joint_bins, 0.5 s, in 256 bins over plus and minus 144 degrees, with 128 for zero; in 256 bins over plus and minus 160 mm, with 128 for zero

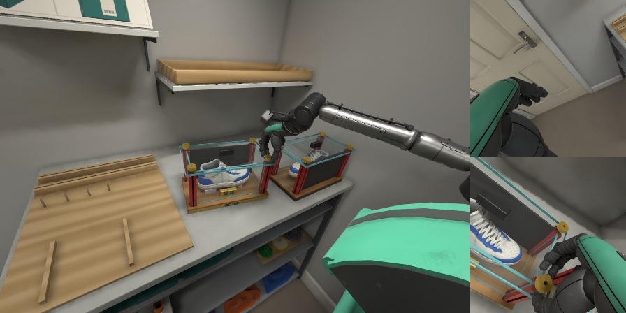R joints 83 104 -73 110 74 -60 34, 442 -525 174, 0 0 -100, 93 -37 1, 33, tips 15 23 124, 24 71 126, 6 70 125, -10 40 66, -22 39 59. L joints 93 74 -33 96 80 -108 15, 443 427 422, 0 1 -100, -100 0 0, 96, tips 15 12 123, 21 -106 124, 4 -106 125, -13 -107 122, -28 -104 102. Torso joints 240. Base. Head -42 26. Camera 127 -61 494, 61 -60 -52, -66 -75 9

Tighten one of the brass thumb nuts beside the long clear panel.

128 128 128 128 127 128 129 27 128 138 128 128 119 129 128 120 128 128 128 128 128 128 128 128 128 128 128 128 128 128 255 128 128 128 128 128 128 128 128 128 128 128 128 128 128 128 128 128 128 128 128 128
